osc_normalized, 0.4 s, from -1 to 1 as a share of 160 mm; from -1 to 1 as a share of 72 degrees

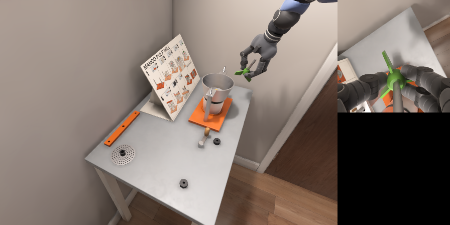R 829 -463 200, 34 -9 -93, -93 11 -35, 17, tips 0 -20 176, 15 20 178, -15 21 178. Base. Camera 453 280 618, 59 -44 -68, -61 -80 -1

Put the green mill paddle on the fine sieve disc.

[0.081, 0.467, 0.337, 0.040, 0.091, 0.011, 0.97, 0.000, 0.000, 0.000, 0.000, 0.000, 0.000, 0.000, 0.000, 0.000, 0.000, 0.000, 0.000]
